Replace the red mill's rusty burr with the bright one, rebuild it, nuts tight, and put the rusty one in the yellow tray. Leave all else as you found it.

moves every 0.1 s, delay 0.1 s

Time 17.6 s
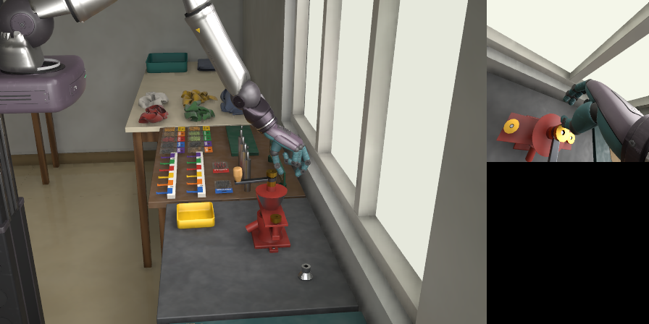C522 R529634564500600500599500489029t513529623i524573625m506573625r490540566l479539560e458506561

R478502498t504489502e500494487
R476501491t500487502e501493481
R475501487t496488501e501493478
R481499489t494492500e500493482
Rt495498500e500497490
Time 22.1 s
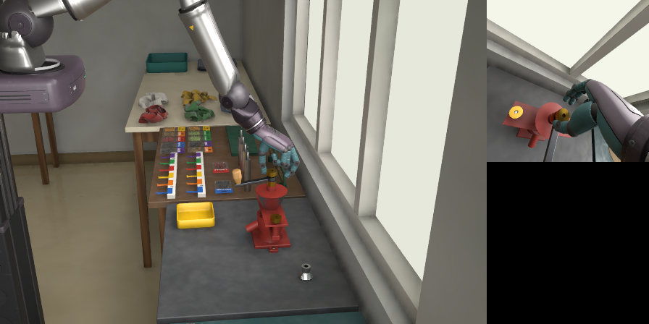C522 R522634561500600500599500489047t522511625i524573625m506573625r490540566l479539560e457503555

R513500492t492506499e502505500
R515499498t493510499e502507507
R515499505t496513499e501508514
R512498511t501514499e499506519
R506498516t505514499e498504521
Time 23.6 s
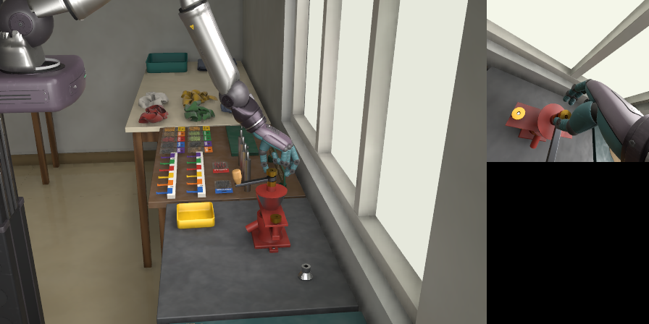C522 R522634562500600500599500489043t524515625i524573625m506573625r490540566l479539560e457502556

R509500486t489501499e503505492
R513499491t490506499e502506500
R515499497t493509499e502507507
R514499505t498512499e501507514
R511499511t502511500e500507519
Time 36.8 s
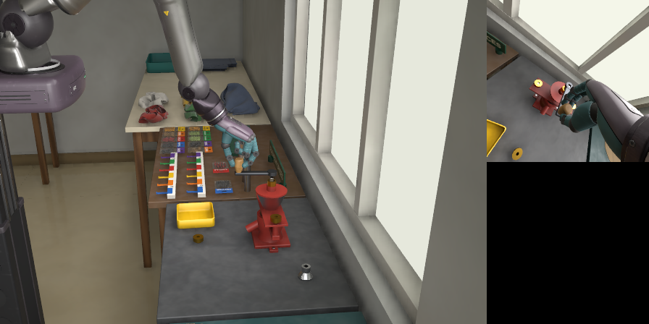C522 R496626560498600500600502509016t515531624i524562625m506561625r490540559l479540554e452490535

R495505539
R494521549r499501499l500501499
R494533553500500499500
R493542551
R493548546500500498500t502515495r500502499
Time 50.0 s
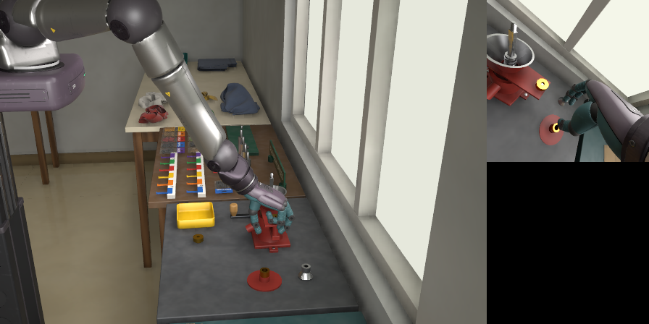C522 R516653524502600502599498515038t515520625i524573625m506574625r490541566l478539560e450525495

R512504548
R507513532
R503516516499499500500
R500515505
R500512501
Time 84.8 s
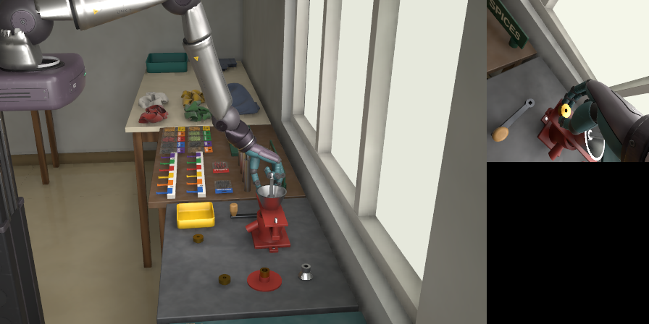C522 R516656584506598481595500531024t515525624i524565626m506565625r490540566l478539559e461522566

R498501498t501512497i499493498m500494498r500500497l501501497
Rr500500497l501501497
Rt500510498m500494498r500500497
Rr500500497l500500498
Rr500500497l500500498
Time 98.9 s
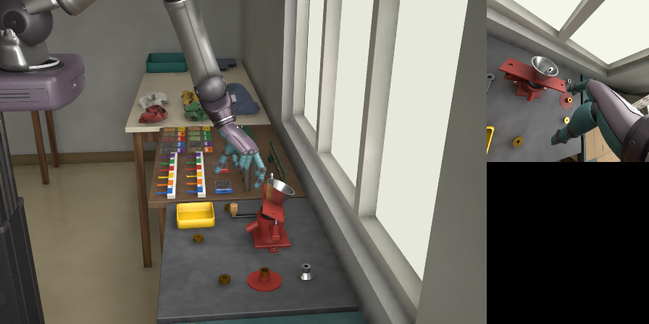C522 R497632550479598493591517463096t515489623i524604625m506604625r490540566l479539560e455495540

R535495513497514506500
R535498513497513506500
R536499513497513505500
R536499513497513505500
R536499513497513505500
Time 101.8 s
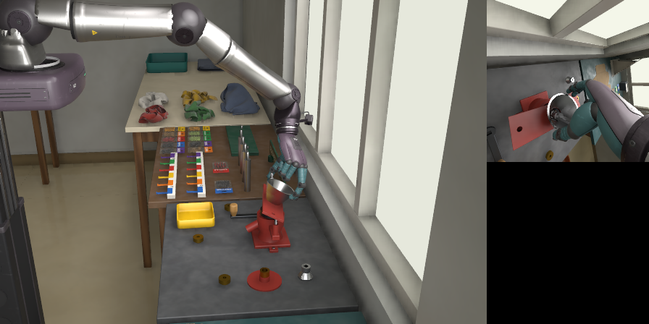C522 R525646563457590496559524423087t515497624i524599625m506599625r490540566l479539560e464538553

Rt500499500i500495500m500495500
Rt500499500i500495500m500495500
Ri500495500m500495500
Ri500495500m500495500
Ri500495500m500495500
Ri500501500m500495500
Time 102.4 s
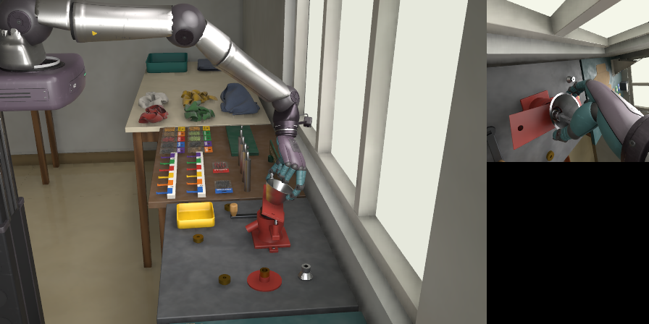C522 R525647563457590496559524423078t515497624i524590625m506591625r490540566l479539560e464539553

Rt500506501i500498500m500499500
Rt500515501i500494500m500496499r500501498l500500498
Rt501523501i499490500m500492499r500500497l501500497
Rt501523501i499490500m500491499
Rt501522500i499489500m500489499r500500497l501501497
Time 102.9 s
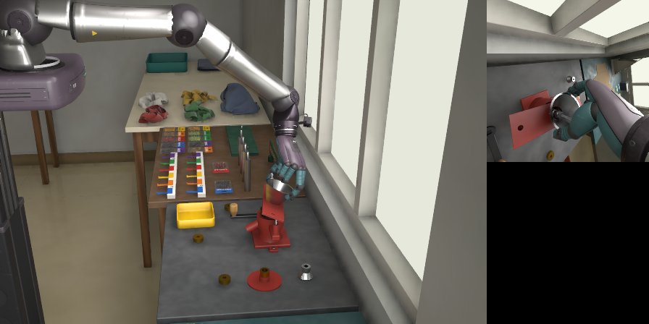C522 R525647564457590496559524423074t515500625i524588625m506589625r491540563l479539558e464539553

Rr500500497
Rl500500498
Rr499500497l500500498
R498497499500499498500
R496495498501498495500t500522500r500501497l500501498
R494494498501496492500
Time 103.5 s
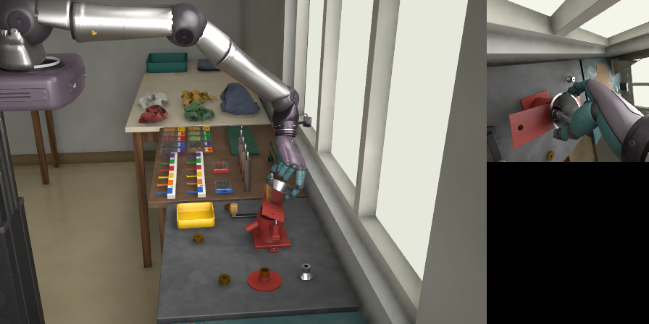C522 R524646564458591496559524423073t515500624i524588625m506589625r490540559l479540554e464539553

R492492498502495489500e500465498
R490492498502494487500r499501499l500501498e498462500
R489492498503493486500
R488493498503493485500
R488493498503493485500t500521500r500501499
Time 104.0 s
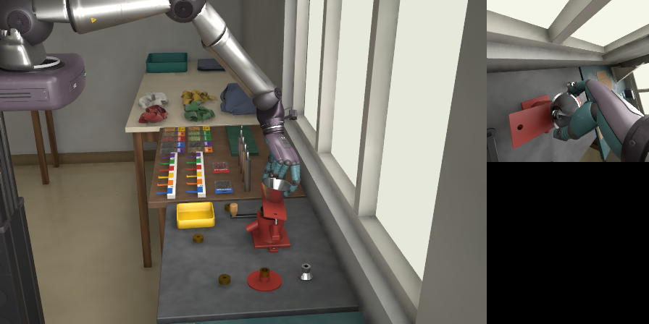C522 R522644563474597496569515429073t515500624i524588625m506589625r490542557l478542551e464525552

R488493498503494486500
R490494498502495489500
R492496498502496492500
R495497498501497494500
hold
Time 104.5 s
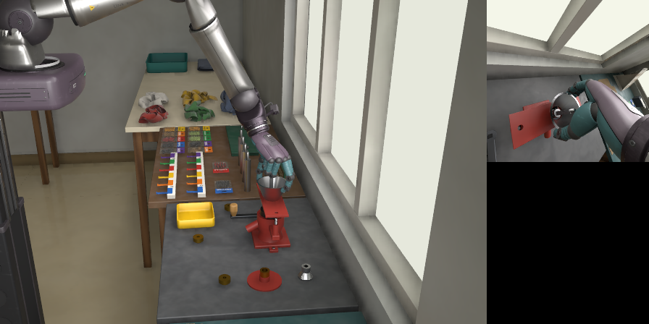C522 R519643562491600498576505435073t515500624i524588625m506589625r490542556l478542551e461514556

hold
hold
hold
R498488499
R498477499
R499464499
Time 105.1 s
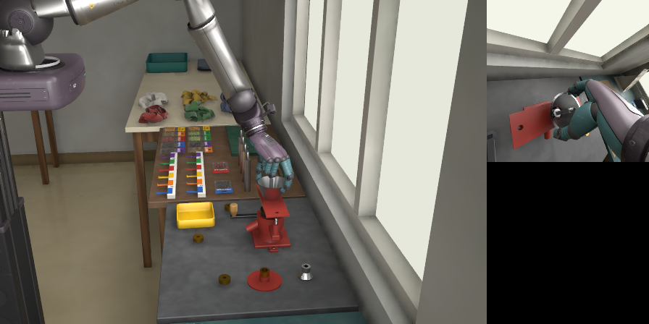C522 R519642562494600498577504436073t515500624i524588625m506589625r490542556l478542551e461512558

R499456499
R499451499
R498450498
R494456496e485466492
R487465493
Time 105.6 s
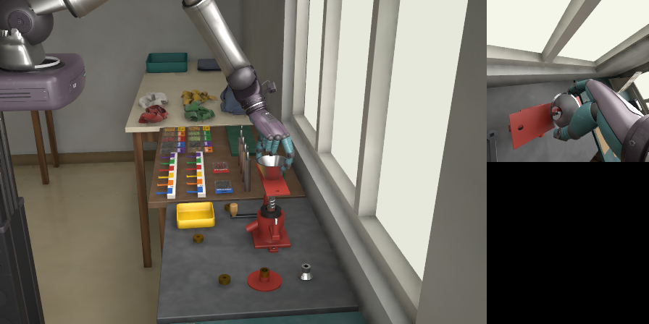C522 R519625562494600498577503436073t515500624i524588625m506589625r490542556l478542551e456499554

R474483487
R462501480
R453520475500500501500
R451533474
R452544475500501501500
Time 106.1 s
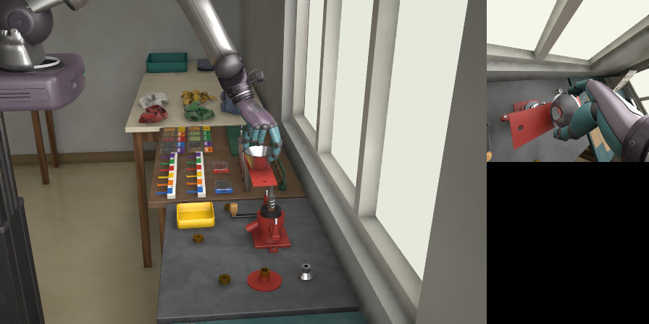C522 R508620557494600498577504436073t515500624i524588625m506589625r490542556l478542551e451489553

R456551477
R461557481500501501500
R467560484
R476562488
R484562492
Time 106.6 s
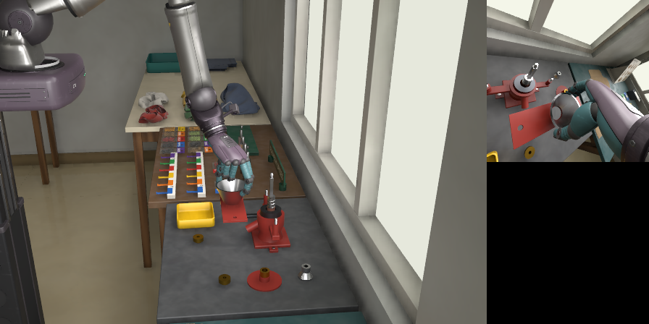C522 R491641548492600498576505435073t515500624i524588625m506589625r490542556l478542551e457502556

R491557495500500500500
R495549497
R498538498
R499528499
R499519500
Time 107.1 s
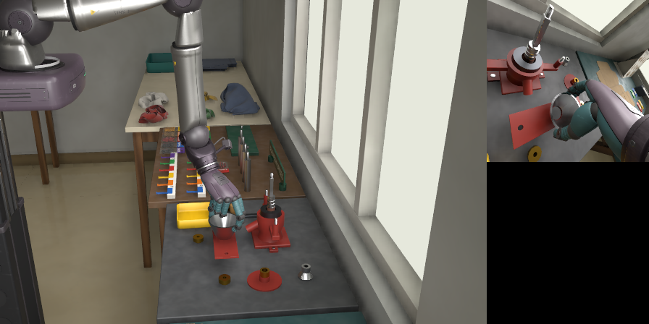C522 R487664546492600498576505435073t515500624i524588625m506589625r490542556l478542551e463524556

R499513500
R499507499
hold
R499500499
hold
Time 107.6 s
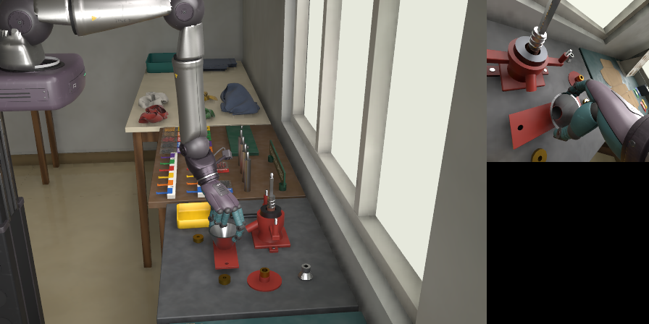C522 R487670546492600498576505435073t515500624i524588625m506589625r490542556l478542551e464530556

hold
hold
R499502500
R500506500
R500509500
R500509500499500500500t501516500i499492500m500492499r500501500
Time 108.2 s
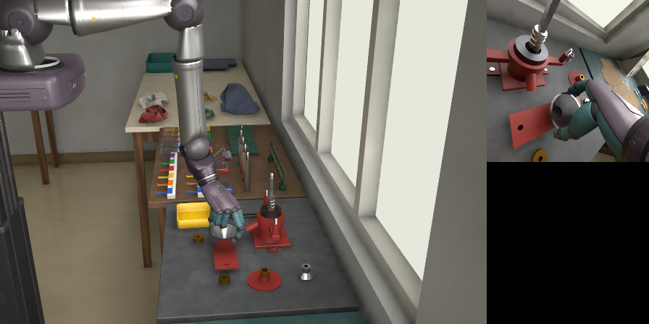C522 R487671546492600498576505435073t515500624i524588625m506589625r490542556l478542551e464531556

R500506500t500505501i500497500m500497500r500501500
Rt500499500i500501500m500501500r500499500
Rt500497500i500503500m500503500r500499500
R499500499t500496500i500505500m500505500
Rt500489498i500517499m500517500r500499504l500498504
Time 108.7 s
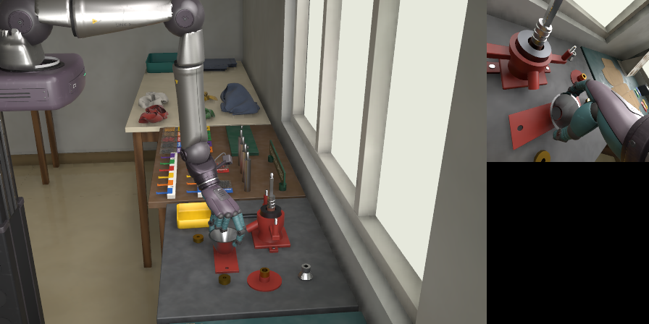C522 R487674546492600497576504435077t515497624i524589625m506590625r490542556l478542551e464533557

Ri500514499m500513500l500499503
Rt500496500r500499507l501498506
hold
R499498499r500499504l500500503
R499490499i500499500r500500502l500500502
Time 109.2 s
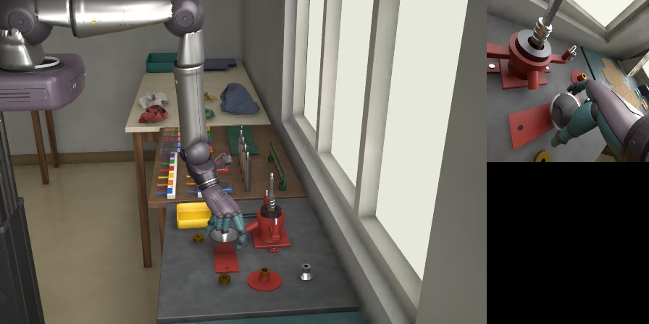C522 R487674546492600497576504435096t515488623i524605624m506605625r490541563l479539557e464534557

R500481500t500508501i500493501m500494500r500500502l500500502
R504468502501497499500t500514501i500484501m500488500r500500502
R510460505501494499500m500488500
R520457511501489498500i500488500m500488500
R530458515502484498500i500488500m500488500
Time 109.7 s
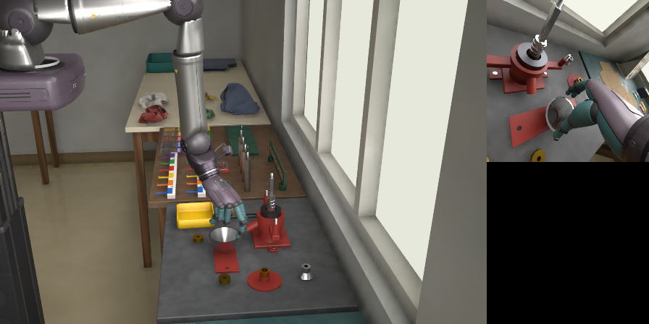C522 R489666547493600497578504437077t515501626i524591625m506594625r490540566l478539559e463525557

R537463519502480497500t500502498i500488500m500488500
R540469521502479497500t500508499i500488500m500488500
R543474523502479496500t500511500i500495500m500488500
R546478524502479496500t500511500i500495500m500495500
R544486522502483497500t500511500i500497500m500495500
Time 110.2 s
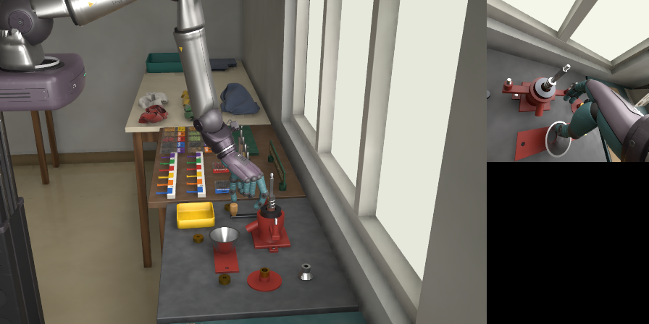C522 R504651555497600498591502459050t515511624i524575625m506576625r490540566l478539559e461513557

R538495519502488498500t500501500m500499500
R524505513t501505499i500495499m500494499r500500498l500500499e503513501
R513510507501497499500t500504500i500499500m500495500r499500500l500500501
R504512501i500501500r499500500
R501511499t500504500m500496500r500500501
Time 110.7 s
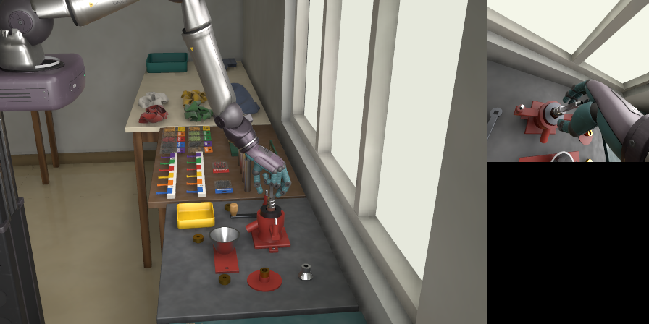C522 R518649563500600500597500475034t515520624i524570625m506569625r490540565l478539559e461515557

R499507499t500504500m500495500
Rt500504500l501500500
Rt500504500m500496500
Rt500504500m500495500
Rt500504500
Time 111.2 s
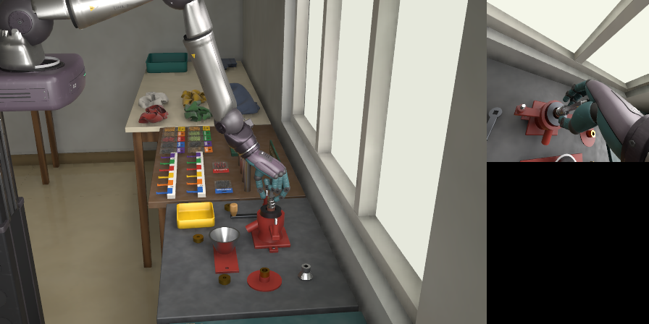C522 R518653563500600500597500476026t515526624i524572625m506563625r490540566l479539560e462518557

Rt500504500m500495500
Rt500504500m500495500
Rt500504500m501500500
Rt500501499i500499500m500499499
Rt500505498i500497499m500497498r500500498l500500498
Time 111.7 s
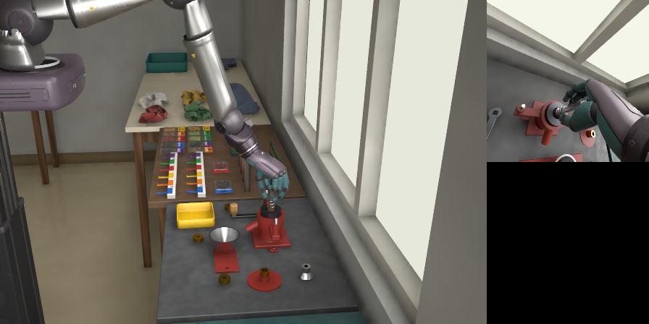C522 R518652562500600500597500476020t516530625i524572625m506558626r490540566l479539560e462518556

Rt500508497i499495499m500494497r500500497
Rl501500497
Rr500500497
Rm499494498r500500497l501500497
hold
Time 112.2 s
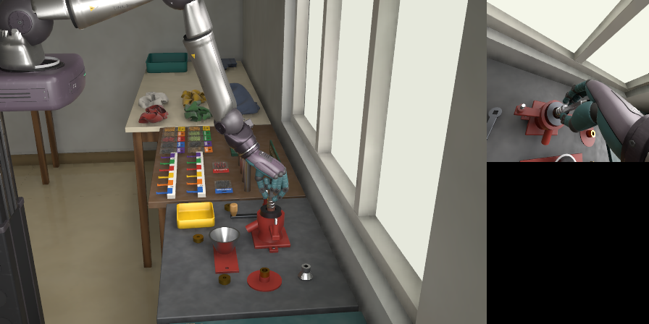C522 R518653562500600500597500476015t516532623i523567624m507558625r490540563l479539557e462518556

Rt500505499m499495498r500500497l500500498
Rt500503500i501501501m500496499r500500497l500500498
Rr500501498
R499497500t500504499l500501499
R499488500t500506499i500499500m500495498l500501499
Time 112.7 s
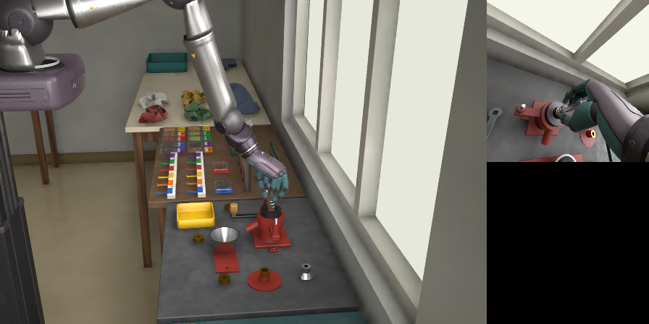C522 R518652562500600500597500476016t516532624i524568625m506558626r490540559l479540554e462518556

R499477500r499502499
R499465499m500494498
R499456499t500508498i500498499m500494497l500501499
R499451499t501509497m500493497r500501498
R499450499t501511496i499497499m500492496l500501499
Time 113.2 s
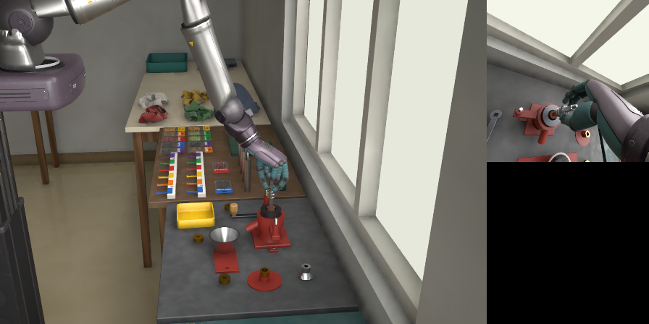C522 R518643562500600500597500476015t516532624i524567625m506558626r490542558l478541553e460509557

R499450500t501512496
R497453501t500513496i499498500m499491496l500500499
R492465504t499511497
R485481508t498506498i501500500m499492496r500501499
R477505515t498507498i500498499
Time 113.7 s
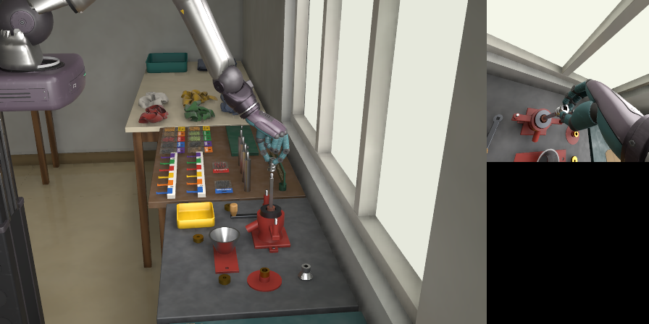C522 R518624563501600501597500476011t517535623i523565624m506557626r490543556l478542551e452493562

R470525520t498509497m500491496
R466542524t498511497i500497499
R466551524i500498500
R468557523t498509497i500499500e519548506
R471561520t498506498i500500501m500493496
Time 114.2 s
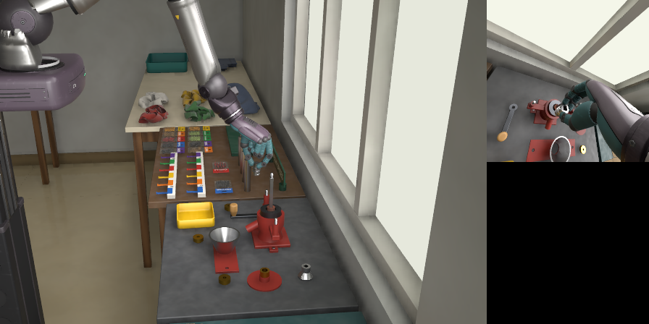C522 R506634571500600500597500476011t517534624i523564624m506557626r490543556l478542551e454498564

R475563517
R479564514m499493497
R485561510t498506499i500501500
R490555506t498507498i500500499m499493497
R495542502t498509497i500499499m500492496
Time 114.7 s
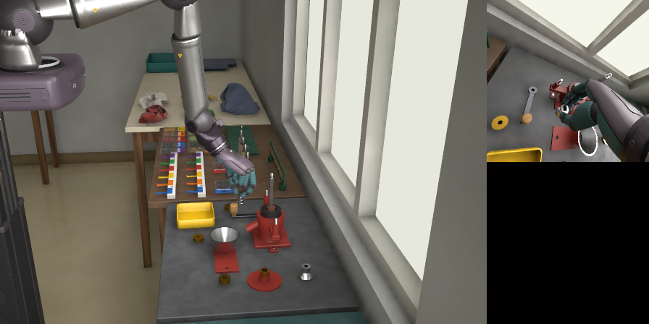C522 R497660579500600500597500476012t516534624i523565625m506557625r490543556l478542551e460522568

R497530499t498510496
R499520499t498511497i500498500m500491496
R499513499t498509497i500499500m500492496
R499508499t498504499i500501500m500494497
R499503499t498506498m499493497
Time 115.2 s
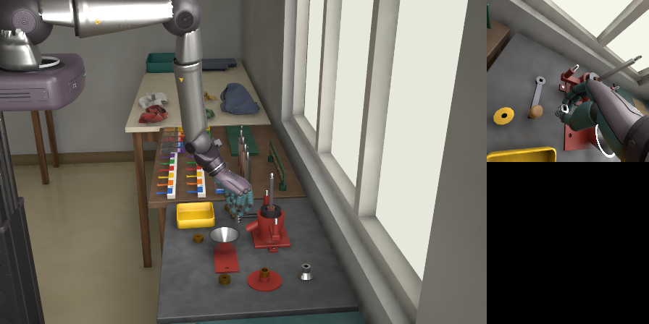C522 R496674579500600500597500476011t516534624i524564624m507557626r490543556l478542551e461535569

Rt498505499m499494497
Rt498504499i500502501r500499501l501500501
hold
Ri500501500m500495498r500499502
R499501498504500498500l500500501
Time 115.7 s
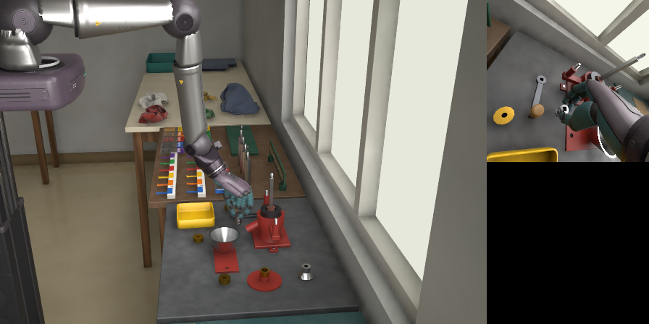C522 R495675579500600500597500476014t516533624i524567625m506557625r490543556l478541551e461536569

R499505496509500495500
R498508494514499493500
R498509494516499492500
R497507496513499493500t499502499m500498499
R498504498t500499500m500501500
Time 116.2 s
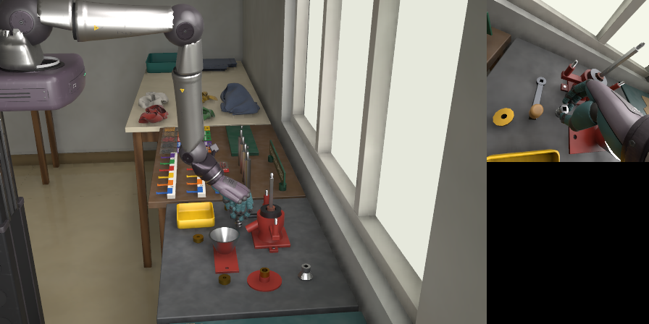C522 R496677578506599512597497476014t515533624i524567624m506557626r490542558l478541552e463541560

R499502499504500498500t500498500i500503500m500503500
Rt500496500i500505500m500505500
Rt500491500i500509501m500514500r500500502l500500502
Ri500505501m500512500r500499505
Ri500500501r500500504l501498503
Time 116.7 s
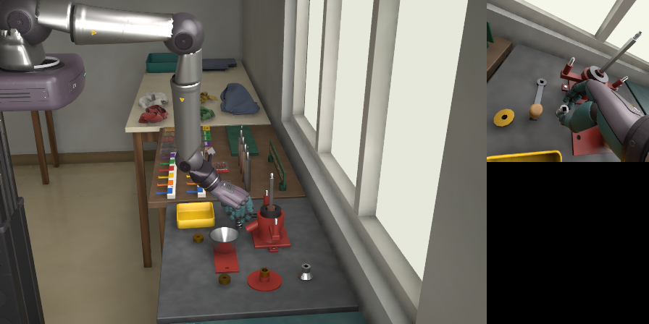C522 R496678578510598520597495476024t515528624i524572625m507563626r490542558l478541553e464544554

Ri500497500r500500503l500499503
R499497500t500493500i500503500m500507500r500500502l500499502
R499488500t500482500i500517500m500518500r500500502l500500502
R498477498500501500500t500480500i500520500m500520500
R494463492501504500500r500500502l500500502
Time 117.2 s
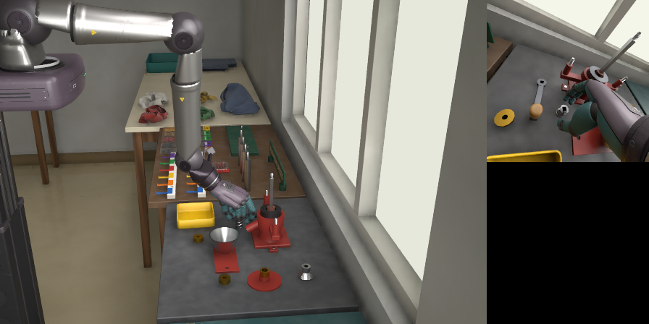C522 R496677578510598520597495476047t515516624i524578626m507578626r490542563l478540557e464543554

R491454483502508500500r500499501
R494450471503514500500r500499501l501500501
R501453462504518500500r500499501
R516460458504522501500l501499501
R531470460505523501500
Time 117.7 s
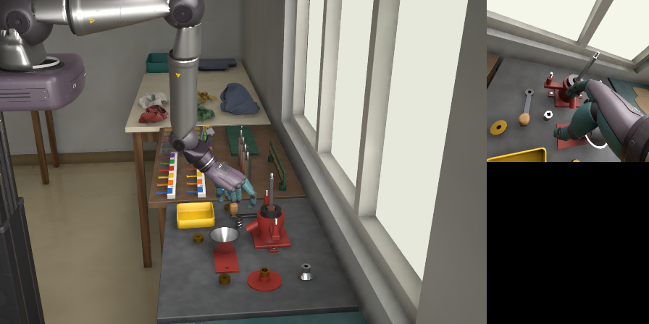C522 R494660571513597521593496463076t515501624i524592626m507593626r490541565l479540559e464526549

R546483468504521501500
R552495478504518500500e500500496
R545509491502512500500e502514505
R532518501
R519521507
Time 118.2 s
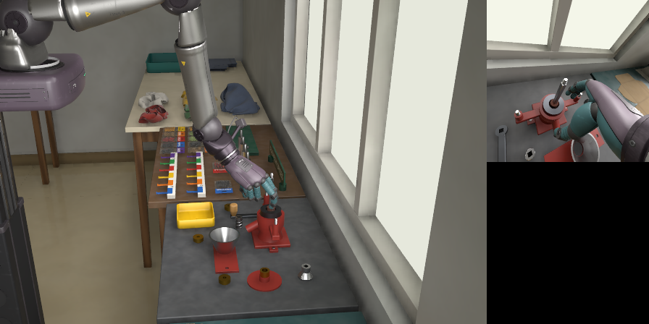C522 R512654559518596522579500439076t515501624i524592625m507593626r490540566l479539560e464521544

R511519508500501500500t500506500i500495500m500495500
R507515507
R504511505t500506500m500495500
Rt500505500i500495500m500495500
Rt500505500m500495500
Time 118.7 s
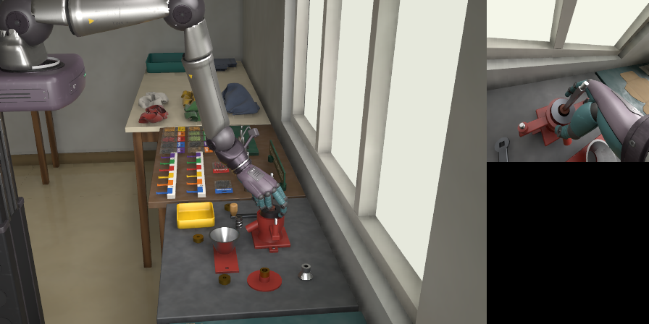C522 R517661562518596522578500437066t515507624i524588625m507588626r490540566l479539560e464529548

Rt500505500i500495500m500495500
Rt500505500i500495500m500495500
Rt500504500i500495500m500499500
Rt500499500i500495500
Rt500503500i500499500m500497499
R499500500t500510499i500496499m500494498r500500498l500500498
Rt501518498i499493499m500491498r500500497
